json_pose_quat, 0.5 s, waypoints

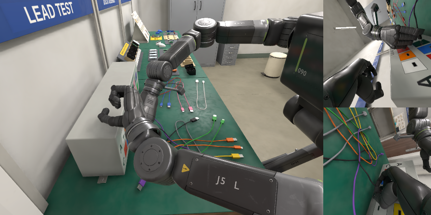R 641 11 28, 48 -1 -88, 0 100 0, 0, tips 18 41 107, 20 50 107, 7 45 64, -10 43 57, -22 41 52. L 702 103 202, 90 -42 -6, 39 87 -32, 9, tips 18 -30 107, 18 -64 108, 6 -44 74, -10 -41 66, -21 -39 59. Base. Camera 569 463 431, -2 -83 -56, -100 4 -2
{"right": {"position": [0.641, 0.011, 0.028], "rotation": [0.246, 0.000, 0.969, -0.003], "gripper": 0.000, "thumb": [0.018, 0.041, 0.107], "index": [0.020, 0.050, 0.107], "middle": [0.007, 0.045, 0.064], "ring": [-0.010, 0.043, 0.057], "little": [-0.022, 0.041, 0.052]}, "left": {"position": [0.702, 0.103, 0.202], "rotation": [0.637, 0.041, 0.726, -0.256], "gripper": 0.009, "thumb": [0.018, -0.030, 0.107], "index": [0.018, -0.064, 0.108], "middle": [0.006, -0.044, 0.074], "ring": [-0.010, -0.041, 0.066], "little": [-0.021, -0.039, 0.059]}, "base": [0.000, 0.000, 0.000]}

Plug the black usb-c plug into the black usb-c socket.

{"right": {"position": [0.643, 0.014, 0.027], "thumb": [0.019, 0.056, 0.097], "index": [0.022, 0.036, 0.098], "ring": [-0.010, 0.043, 0.056], "little": [-0.022, 0.042, 0.051]}, "left": {"position": [0.702, 0.103, 0.201], "rotation": [0.638, 0.039, 0.726, -0.254], "thumb": [0.018, -0.030, 0.106], "index": [0.018, -0.063, 0.107], "ring": [-0.010, -0.041, 0.065]}}
